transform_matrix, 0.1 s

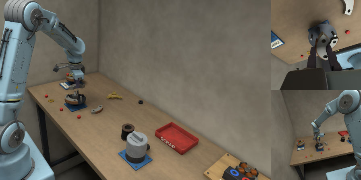R 454 224 121, 0 0 -100, -22 -97 0, 25. Camera -22 -714 633, 62 64 -46, 75 -66 9
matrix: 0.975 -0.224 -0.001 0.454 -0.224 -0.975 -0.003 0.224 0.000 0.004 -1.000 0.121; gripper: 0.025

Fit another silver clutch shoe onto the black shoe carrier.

matrix: 0.989 -0.147 -0.001 0.446 -0.147 -0.989 -0.004 0.252 0.000 0.004 -1.000 0.113; gripper: 0.000
